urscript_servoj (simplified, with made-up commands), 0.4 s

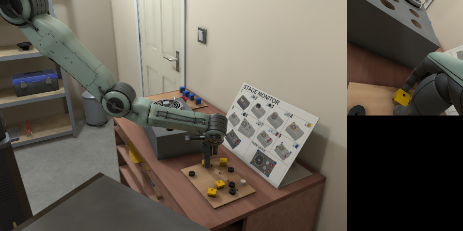R joints 41 36 46 37 -86 -99, 592 -280 37, 0 0 -100, 58 82 0, 17, tips 20 31 148, 20 82 150, 8 52 89, -13 48 79. Torso joints 794. Base. Camera -69 -1046 747, 49 75 -45, 83 -56 -2
servoj([0.7086, 0.6259, 0.8029, 0.6450, -1.5093, -1.7323])
rq_move(217)
set_thumb([0.020, 0.031, 0.148])
set_index([0.020, 0.082, 0.150])
set_middle([0.008, 0.052, 0.089])
set_ring([-0.013, 0.048, 0.079])
set_torso([0.794])
set_base([0.000, 0.000, 0.0000])

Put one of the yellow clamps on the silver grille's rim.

servoj([0.7088, 0.6270, 0.7993, 0.6450, -1.5083, -1.7330])
rq_move(227)
set_thumb([0.019, 0.033, 0.149])
set_index([0.020, 0.078, 0.150])
set_middle([0.008, 0.052, 0.090])
set_ring([-0.013, 0.047, 0.080])
